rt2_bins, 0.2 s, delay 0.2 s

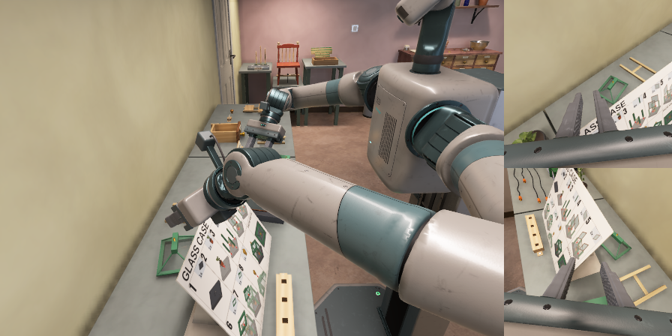R 508 -72 244, 38 60 -70, 84 -54 0, 50. L 638 296 346, 63 -44 -64, -57 -82 0, 22. Base. Camera 461 774 724, 4 -87 -49, -100 -2 -4

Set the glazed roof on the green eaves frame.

0 128 128 128 128 128 128 156 128 128 128 128 128 128 211 133 137 126
